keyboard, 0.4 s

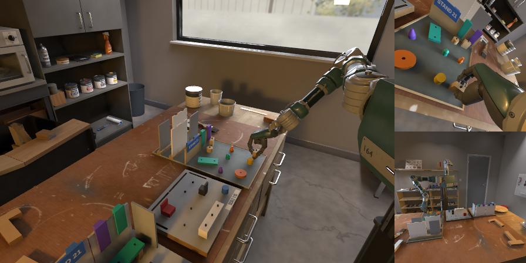R 290 614 920, 0 100 0, -81 0 59, 12, tips 15 34 124, 23 61 125, 7 60 125, -9 40 59, -21 39 54. Base. Camera 656, 1 49 87, 100 -2 0

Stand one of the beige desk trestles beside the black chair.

> a26 r38 s18 q9 x12 ring 0 1 -2 little -1 1 -2
